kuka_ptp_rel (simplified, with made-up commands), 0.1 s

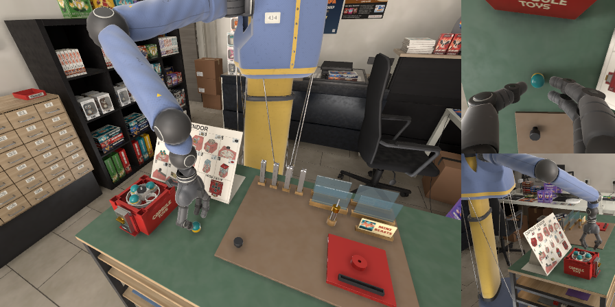R joints 79 46 -110 89 -62 -7 -23, 759 -360 64, 0 1 -100, -91 41 0, 40, tips 0 -32 176, 15 31 178, -15 31 178. Torso joints 919. Base. Camera 1244 -208 650, -84 -4 -55, -3 100 -2

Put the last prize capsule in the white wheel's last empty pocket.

PTP_REL {A1 -0.55, A2 -0.44, A3 -0.08, A4 -0.96, A5 0.29, A6 0.10, A7 -0.43}
